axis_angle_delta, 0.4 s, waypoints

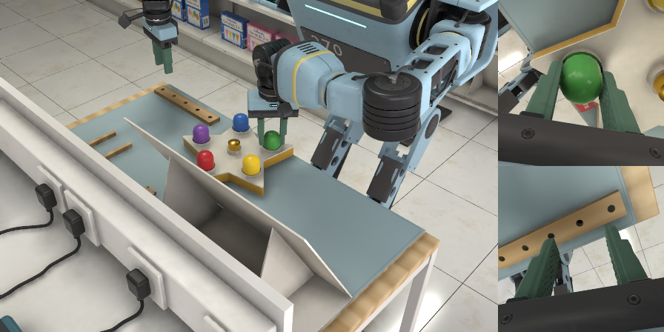R 369 -385 120, 1 1 -100, -23 -97 -1, 47. L 358 -4 64, 1 0 -100, 73 -68 1, 37. Base. Camera 1117 694 809, -55 -56 -62, -71 71 -1

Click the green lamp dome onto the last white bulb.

right position: 0.0 0.1 0.0; rotation: 0.35 0.94 0.01 0.5
left position: 0.0 0.0 0.4; rotation: -0.38 0.92 -0.04 0.3; gripper: 4.7
base: 0.0 0.0 0.0
